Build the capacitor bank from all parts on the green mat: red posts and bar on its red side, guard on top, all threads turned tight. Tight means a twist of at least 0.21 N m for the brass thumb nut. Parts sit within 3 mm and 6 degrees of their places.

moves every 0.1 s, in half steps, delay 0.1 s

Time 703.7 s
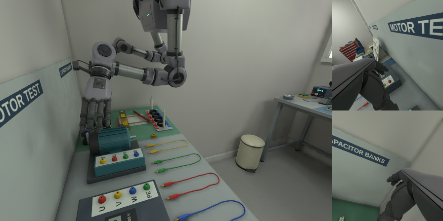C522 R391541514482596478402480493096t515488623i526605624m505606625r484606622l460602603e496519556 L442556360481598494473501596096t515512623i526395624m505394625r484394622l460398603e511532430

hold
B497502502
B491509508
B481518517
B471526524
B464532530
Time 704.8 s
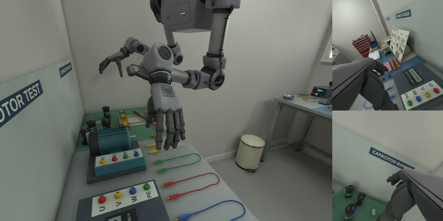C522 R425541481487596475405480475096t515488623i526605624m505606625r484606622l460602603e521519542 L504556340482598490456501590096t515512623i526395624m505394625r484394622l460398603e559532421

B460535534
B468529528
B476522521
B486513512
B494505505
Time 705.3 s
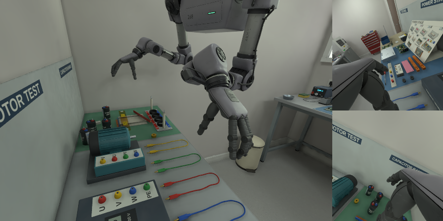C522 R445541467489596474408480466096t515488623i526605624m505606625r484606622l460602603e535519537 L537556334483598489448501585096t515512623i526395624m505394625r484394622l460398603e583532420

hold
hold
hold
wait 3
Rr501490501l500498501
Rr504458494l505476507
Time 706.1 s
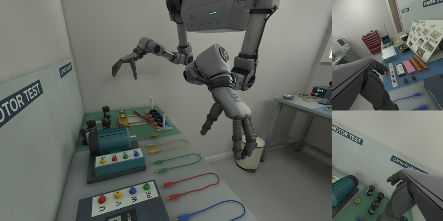C522 R445541467489596474408480466096t515488623i526605624m505606625r484606622l460602603e535519537 L537556334484598489448501585096t515512623i526395624m505394625r484394622l460398603e583532420

Rr505437467l511447495
Rr503450447l512440467
Rr501479458l507463454
Rr500497480l501491467
Rr500499494l499502485
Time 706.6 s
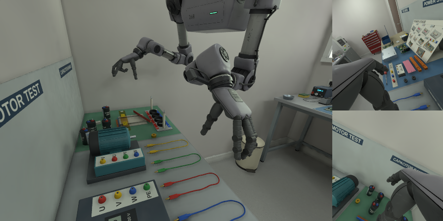C522 R445540467489596474408480466096t515488623i526605624m505606625r489540572l474536569e535519537 L537556334484598489448501585096t515512623i526395624m505394625r484394622l460398603e583532420

Rr500500495l500501494
R498500500500504498500t500504501i500497501m500496500
R492500500497510497500t500507501i499493501m500493500r500501498
R477506497495516495500t500509501i499490501m500490500l500500499
R458518493494524493500t500510500i499490500m500490500
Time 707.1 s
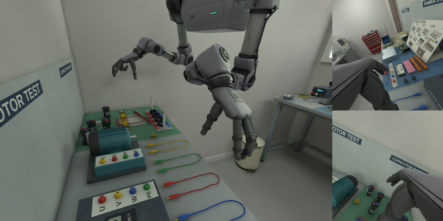C522 R444541467490596473406482471092t515493624i525599626m505601625r489540566l473537560e533521534 L537556334484598489448501585096t515512623i526395624m505394625r484394622l460398603e584532420

R439530491492530493500t500510500i499491500m500489500
R428542487492534491500t500506501i500499500m500497500
R419554487490536492500t500518500i499492500m500491499r500500498l500500498
R415562484488536492500t500502500i500498500m500498500r500501500l500500501
R417568485490536494500t500505500i500498500m500496500r500501500l500501500
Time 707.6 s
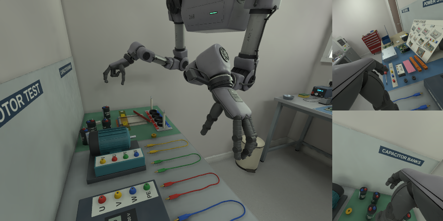C522 R425552463489594468401488500061t515511625i524588626m505587625r489540565l473538558e521529521 L537556334484598489448501585096t515512623i526395624m505394625r484394622l460398603e584532420

R419574485491534496500t500493500m500502501r500500501l500500501
R422582482489534496500m500501500
R429584483489532496500
R435590483489530498500
R443594484492526500500
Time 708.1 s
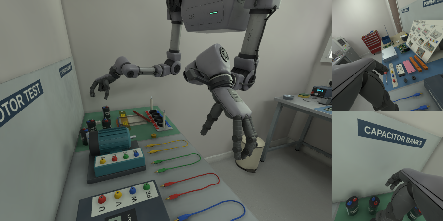C522 R405572459483591463405495531067t515506625i524588626m505588625r489540566l473538560e508532506 L537556334484598489448501585096t515512623i526395624m505394625r484394622l460398603e584532420

R456596485492522500500
R468588486494518499500
R481574490496514499500
R490556492496510501500
R495532497
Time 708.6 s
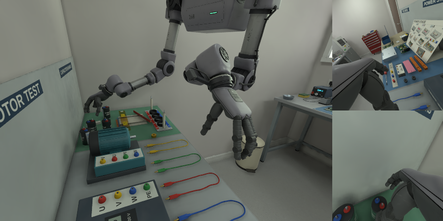C522 R395595455477589461412498547067t515505625i524588626m505588625r489540566l473538560e499531495 L537556334484598489448501585096t515512623i526395624m505394625r484394622l460398603e584532420

R500512500
hold
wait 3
R498500500
R498500502
hold
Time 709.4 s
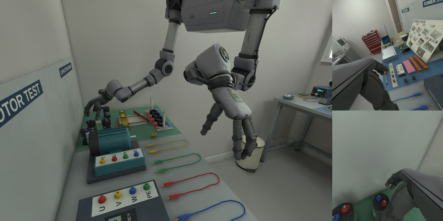C522 R394597455476589461412498548067t515505625i524588626m505588625r489540566l473538560e498531494 L537556334484598489448501585096t515512623i526395624m505394625r484394622l460398603e584532420

hold
hold
R499512496500502498500
R499524494
R498530490
R496534491
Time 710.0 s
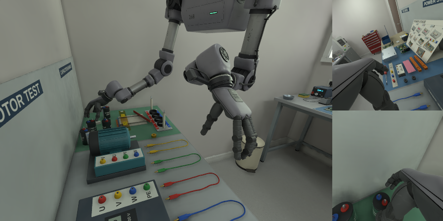C522 R394602454477589461413499549067t515505625i524588626m505588625r489540566l473538560e496531492 L537556334484598489448501585096t515512623i526395624m505394625r484394622l460398603e583532420

R496532491
R496524493
R499514496
hold
hold
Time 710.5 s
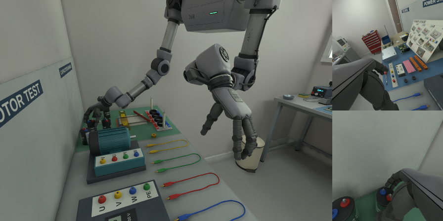C522 R393607452477589461413499549067t515505625i524588626m505588625r489540566l473538560e493530489 L537556334484598489448501585096t515512623i526395624m505394625r484394622l460398603e583532420

R500500500
Rm500498500
Rt500503499i500497499m500495500
Rt500506499i499493499m500492500
Rt500509500i499491500m500490500
Rt500510500i499490500m500489500
Rt500511500i499490500m500495500
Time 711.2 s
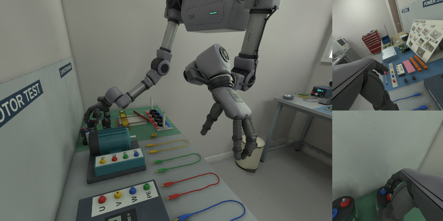C522 R393607452477589461413499549048t515514624i523578625m505577625r489540566l473538560e493529489 L537556334484598489448501585096t515512623i526395624m505394625r484394622l460398603e584532420

Rt500504500i500495500m500501500
Rt500505500i500498500m500496499
Rt501518497i499491499m500489497r500500497l500500498
Rt503531492i499485497m500483495
R500498500t503533490i499483496r500500497l500500497
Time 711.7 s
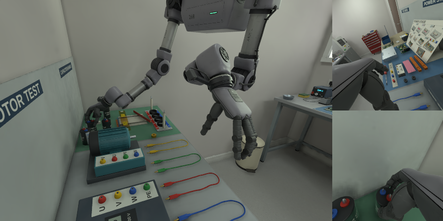C522 R394607452477589461413499549044t515516624i523576626m505575625r489540564l473538558e493530489 L537556334484598489448501585096t515512623i526395624m505394625r484394622l460398603e584532420

R498484500t503535489i498481495m500481494r500500497
R495468505502502500500t503534490l500500498
R493452522508500500500r500500497l500500498
R493442542512498497500i499483496r500501497l500500498
R503452563519490492500t504532491i499484497m500484495l500500498
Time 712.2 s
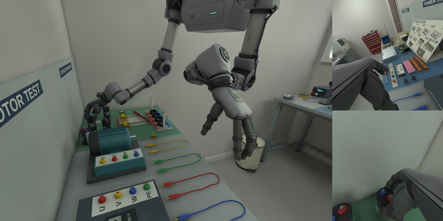C522 R393598457478591465413497549043t514516624i523575625m505574625r489541559l473538555e496530494 L537556334484598489448501585096t515512623i526395624m505394625r484394622l460398603e584532420

R516470572521482485500t504531492i499485497r500501497l500501498
R527488568521476483500t504529493m500485496r500501498l500501498
R531494559519472482500t503528493i499486497r500501498l500501498
R534500552519470482500m500486496r500501499
R534502546517470482500t503527494l500501499
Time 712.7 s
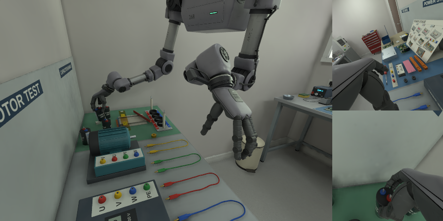C522 R400594475498598480404503528044t515516624i523575625m505574626r488542556l473539552e499530510 L537556334484598489448501585096t515512623i526395624m505394625r484394622l460398603e584532420

R535502539515470483500t503526494
R536502535513470483500
R535502531511468483500
R537502529509468484500
R537500527509468486500t502528493l500501499
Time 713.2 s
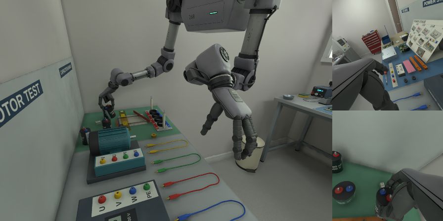C522 R411595485517598493401517501044t515516624i523575625m505574625r488543556l472539551e500527521 L537556334484598489448501585096t515512623i526395624m505394625r484394622l460398603e584532420

R538502526509468486500
R538500525507466484500
R538500523507466484500
R537500521505466487500
R539500518505466487500
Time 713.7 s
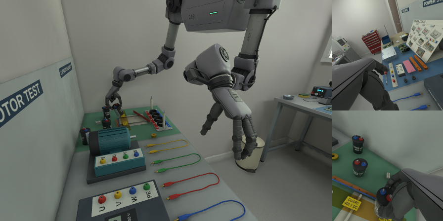C522 R422596491529595508409530472044t515516624i523575625m505575626r488543556l472540550e501524531 L537556334484598489448501585096t515512623i526395624m505394625r484394622l460398603e584532420

R537498521503468487500
R539496518503466485500
R539496518501466485500
R538498516501464487500
R539496518501464487500
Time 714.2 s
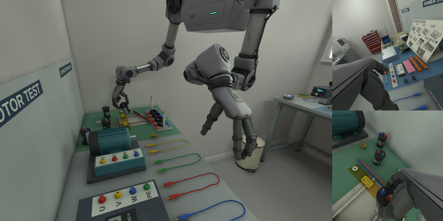C522 R432595497536591521426541446044t515516624i523575625m505575626r488543556l472540550e501520538 L537556334484598489448501585096t515512623i526395624m505394625r484394622l460398603e584532420

R538496516499466486500
R538494516497466486500
R538494514497466488500
R538496514497466488500
R538494514495466487500
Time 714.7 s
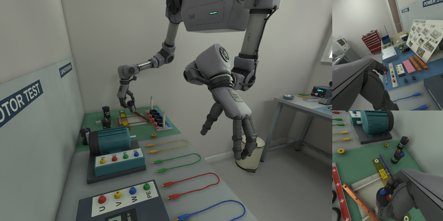C522 R443594502537587531453547425044t515516624i523575625m505575626r488543556l472540550e502516545 L537556334484598489448501585096t515512623i526395624m505394625r484394622l460398603e584532420

R538494514495466487500
R538494514493466487500
R539492512493466487500
R538492514493466487500
R538494514491468488500
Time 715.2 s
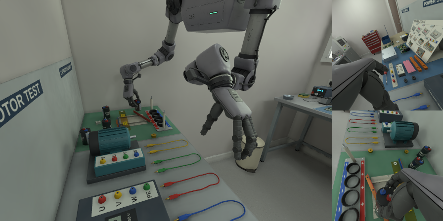C522 R454592506536585538485546412044t515516624i523575625m505575625r488543556l472540550e501512550 L537556334484598489448501585096t515512623i526395624m505394625r484394622l460398603e584532420

R536492513489468488500
R536492513489468488500
R535492511487466488500
R537492512487468488500
R537492512487468486500
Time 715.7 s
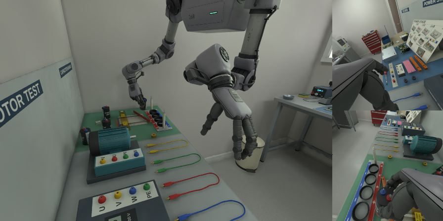C522 R464590509533586539517536408044t515516624i523575625m505575625r488543556l472540550e501508554 L537556334484598489448501585096t515512623i526395624m505394625r484394622l460398603e584532420

R537494510485468487500
R537496510483468487500
R537496512483470487500
R535496511483472487500
R535500509481472488500
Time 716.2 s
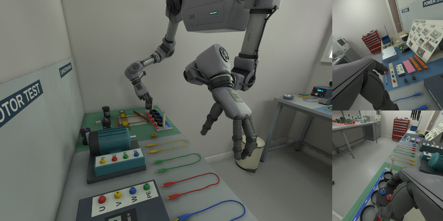C522 R473590512532588535546518413044t515516624i523575625m505575625r488543556l472540550e502507556 L537556334484598489448501585096t515512623i526395624m505394625r484394622l460398603e584532420

R536506506481472488500
R538516504481474486500
R536524498483480487500
R525528495490488492500
R513526495497494495500
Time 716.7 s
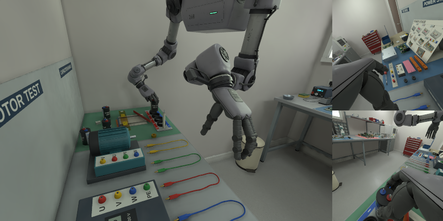C522 R483595512535589528564499423044t515516624i523575625m505575625r488543556l472540550e507512551 L537556334484598489448501585096t515512623i526395624m505394625r484394622l460398603e583532420

R503516497
R502508498
hold
hold
hold
R500504498500498502500
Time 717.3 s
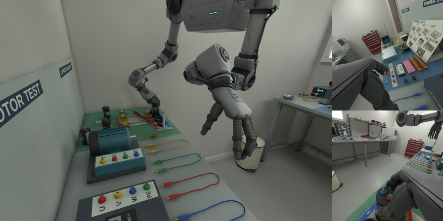C522 R484597512536589528565498424044t515516624i523575625m505575625r488543556l472540550e508514548 L537556334484598489448501585096t515512623i526395624m505394625r484394622l460398603e583532420

R499508496
R501510494500498502500
R499512496
R500518498
R500522498
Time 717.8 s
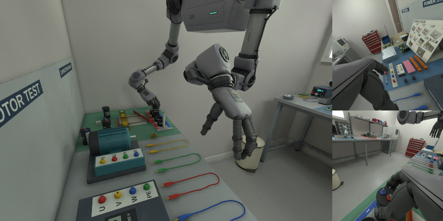C522 R484601511534589529566499425044t515516624i523575625m505575625r488543556l472540550e509517545 L537556334484598489448501585096t515512623i526395624m505394625r484394622l460398603e583532420

R500522500
R500518500
R498512500
R498506500t504528493m500485495
hold
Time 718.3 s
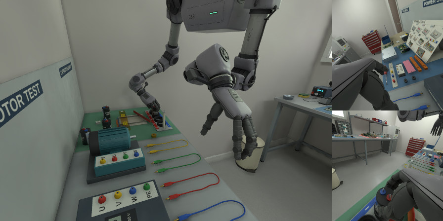C522 R483605511534589529566499425044t515516624i523575625m505574625r488543556l472540550e509519541 L537556334484598489448501585096t515512623i526395624m505394625r484394622l460398603e583531420

R500502500
hold
Rt503530493
Rt502523495i499489498m500489497
Rt501508499i500496499m500496499
Rt500499500i500501500m500501500
hold
Ri500501500
Rt500499500m500501500
Rt500497500i500503500m500503500
Rt500494500i501507500m500507500r500499503l500499503
Ri501507500m500508500r500498506l501498505
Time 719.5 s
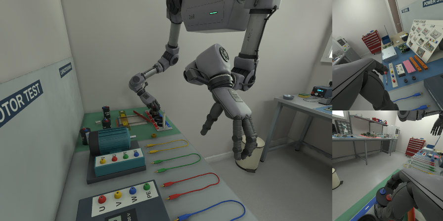C522 R483605511534589529566500425051t516512624i523579625m505578625r488543556l472540550e509520541 L537556334484598489448501585096t515512623i526395624m505394625r484394622l460398603e584532420

Rt499497500i500504500m500505500r500497507l501498506
Rt499500500r500499506l500499505
Rr500500504l500499504
hold
hold
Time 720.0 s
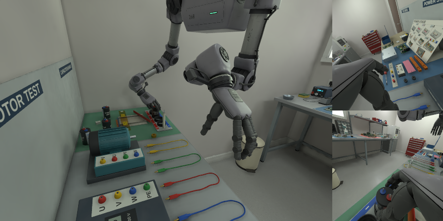C522 R483605511534589529566500425060t515509624i524584625m505584625r489540565l473537559e509520541 L537556334484598489448501585096t515512623i526395624m505394625r484394622l460398603e584532420

Rr500500501
hold
R500498500
R497486497
R492470493498500502500
R480460484493504508500
R469460472486508513500
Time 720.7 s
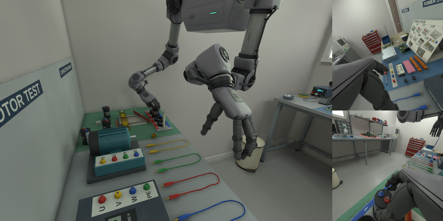C522 R481600509532591527565500424060t515509624i524584625m505584625r489540566l473537559e508517545 L537556334484598489448501585096t515512623i526395624m505394625r484394622l460398603e584532420

R451466453484512520500
R437476438482514522500
R429482427482514522500
R429486425484514522500
R429490425484514522500
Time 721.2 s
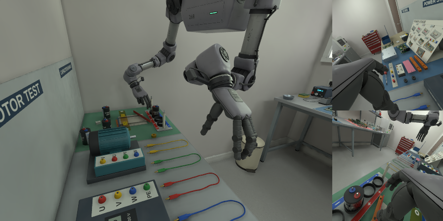C522 R464593492516598510555500417060t515509624i524584625m505584625r489540566l473537559e503516546 L537556334484598489448501585096t515512623i526395624m505394625r484394622l460398603e583532420

R429494429486512521500
R429494427488512521500
R429496425488512521500
R429498427488512521500
R429498427489512523500
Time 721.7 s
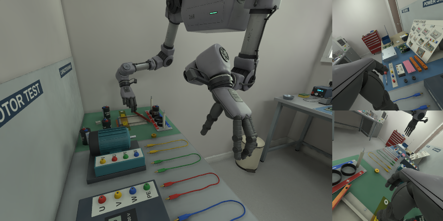C522 R445592472497600497546499411060t515509624i524584625m505584625r489540566l473537559e498523532 L537556334484598489448501585096t515512623i526395624m505394625r484394622l460398603e584532420

R431500429489512523500
R429500427489512523500
R429502425491512524500
R428502423491512524500
R431504427491512524500
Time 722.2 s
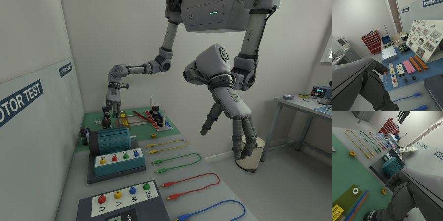C522 R425592451476597489536498407060t515509624i524584625m505584625r489540566l473537559e494528514 L537556334484598489448501585096t515512623i526395624m505394625r484394622l460398603e583532420

R429506429491512524500
R431510427491514526500
R434512432493514526500
R444516440493512526500
R453516451495512526500
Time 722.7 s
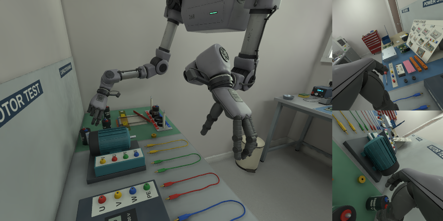C522 R406595432454588486525498403060t515509624i524584625m505584625r489540566l473537559e489529495 L537556334484598489448501585096t515512623i526395624m505394625r484394622l460398603e583532420

R473516471496510519500
R487514486497506513500
R495510497
hold
hold
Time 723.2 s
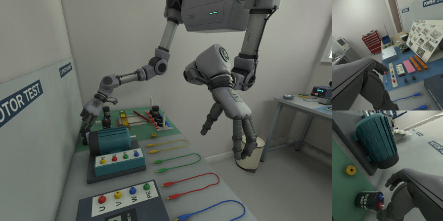C522 R401597428444582487520498402060t515509624i524584625m505584625r489540566l473537559e489528490 L537556334484598489448501585096t515512623i526395624m505394625r484394622l460398603e583532420

hold
R496512501500502502500t500498500i500502500m500502500
R491524498t500496500i500504500m500504500
R489532496
R485534497t500498500
R487532499
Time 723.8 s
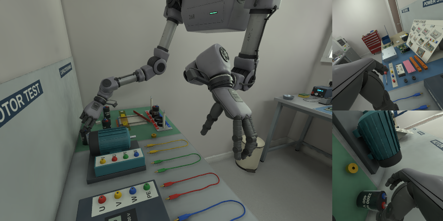C522 R400603428444582487520499402067t515506624i524588625m505588625r489540566l473537559e485527487 L537556334484598489448501585096t515512623i526395624m505394625r484394622l460398603e584532420

R489524498
R496514499
hold
hold
R500500500
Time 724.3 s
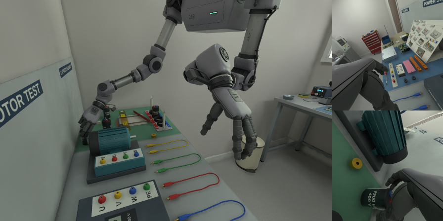C522 R398607427444582488520499402068t515505624i524588625m505588625r489540566l473537559e481525485 L537556334484598489448501585096t515512623i526395624m505394625r484394622l460398603e584532420

Rt500501500i500498500m500498500
Rt500505500i499495500m500495500
Rt500508500i499491500m500492500
Rt500511500i499490500m500490500
Rt500511500i499489500m500489500
Rt500510500i500495500m500495500
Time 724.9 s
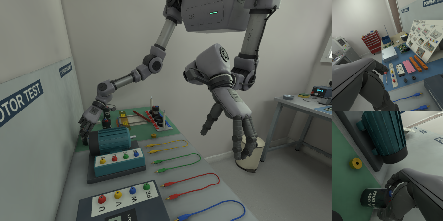C522 R398607427444582488520499402047t515515625i523577625m505577625r489540566l473537559e481525484 L537556334484598489448501585096t515512623i526395624m505394625r484394622l460398603e583532420

Rt501503499m500498499
Rt501517497i499492499m500492498r500500498l500501499
Rt503529493i499485497m500486496r500500497l500500497
Rt503533491i499483496m500484495r500500497
R500496500t503535490i498481496m500482495r500500497l500500498
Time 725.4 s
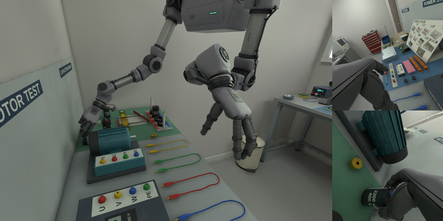C522 R398607427444582488520499402044t515517624i523575625m505576625r489540563l473538557e481525484 L537556334484598489448501585096t515512623i526395624m505394625r484394622l460398603e584532420

R500482500500498500500m500482494r500500497l500500498
R507466503500494500500r500500497l500500498
R528454516500486500500r500500497l500500498
R557452535500476500500t503533491i499483496m500483495r500501497l500501498
R578458549500470500500t503531492i499484496m500484495r500501497l500501498
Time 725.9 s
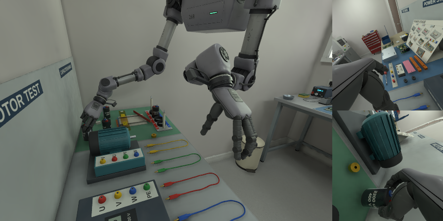C522 R404598431445582482529499404043t514517624i523575626m505575625r488541559l473538554e489529494 L537556334484598489448501585096t515512623i526395624m505394625r484394622l460398603e583532420

R589468552500470500500t503529493m500485496l500501498
R593476553500472500500t503528493i499485497r500501498
R595482553500474498500i499486497m500486496l500501499
R595488553498474498500r500502499
R595490553498474500500t502527493r500501500l500501499
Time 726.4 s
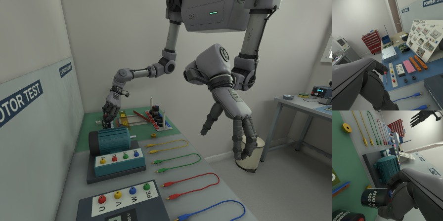C522 R429592444452582469552499415044t515516624i523575625m505575625r488542556l472539551e505529517 L537556334484598489448501585096t515512623i526395624m505394625r484394622l460398603e584532420

R598492557500472500500
R598494555500474498500
R596496555500474498500t502528493
R596498555500474500500t503529493i499485497
R596500555500474500500
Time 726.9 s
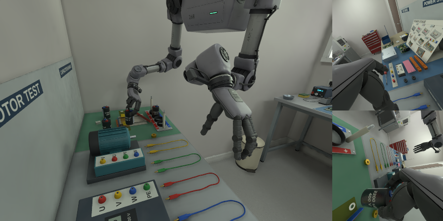C522 R455590459460582458571499430044t515516624i523575625m505575625r488543556l472540551e517522538 L537556334484598489448501585096t515512623i526395624m505394625r484394622l460398603e584532420

R596502555500474498500
R593502553500474498500
R593504553500474500500
R595506553500472500500
R591510552500472498500
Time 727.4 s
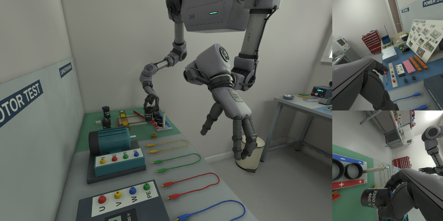C522 R482591473472582450586499449044t515516624i523575625m505575625r488543556l472540551e527510552 L537556334484598489448501585096t515512623i526395624m505394625r484394622l460398603e584532420

R577514545500472498500
R563518537500474498500
R537522521500482500500
R514520507502490500500
R500514500
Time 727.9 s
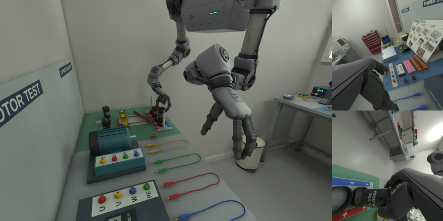C522 R496596481482582445594499467044t515516624i523575625m505575625r488543556l472540551e532508553 L537556334484598489448501585096t515512623i526395624m505394625r484394622l460398603e583532420

R500508500500498500500
R500502502
hold
hold
R498504502500498498500
R498510502
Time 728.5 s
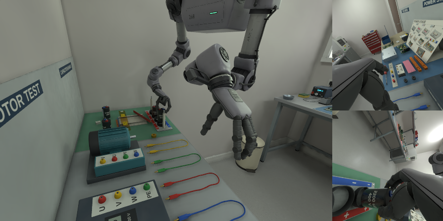C522 R496597481483582445595498468044t515516624i523575625m505575625r488543556l472540551e531509552 L537556334484598489448501585096t515512623i526395624m505394625r484394622l460398603e583532420

R498512502
R500514500
R500520500
R500522500
R502520500
